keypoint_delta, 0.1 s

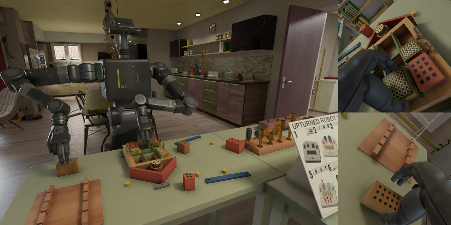R -450 384 711, 0 100 0, 36 0 -93, 66, tips 15 7 124, 24 87 126, 6 88 126, -10 40 66, -21 39 59. L -137 394 873, 1 100 0, -40 0 92, 56, tips 15 -7 125, 23 -78 125, 7 -78 125, -10 -42 56, -22 -42 51. Base. Camera 462, 0 26 97, 100 1 0

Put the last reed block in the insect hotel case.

R500500500498500504502500496t500500500i500500500m500500500r500500500l500501500 L500505500506499487494499514t500487499i499506499m500507498r500500500l501501500 B500500500
